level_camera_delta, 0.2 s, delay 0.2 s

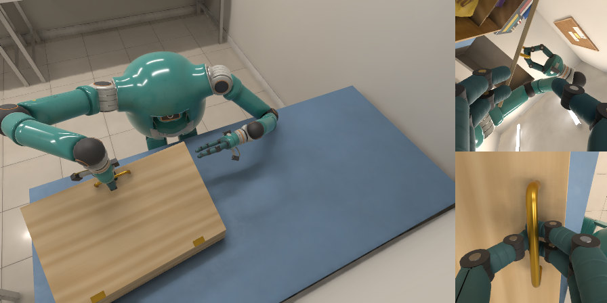R -342 784 419, -11 98 19, -49 -22 84, 0, tips 0 -3 143, 12 2 144, -12 2 144. L -48 799 550, -86 0 -50, 33 -76 -56, 43, tips 0 31 145, 12 -30 147, -12 -30 147. Base. Camera 1030, 4 82 57, 100 -5 0

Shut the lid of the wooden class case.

R495525510495500498500t500515492i500491495m500491496 L510491509500500500502t500501500i500499500m500500500 B500500500
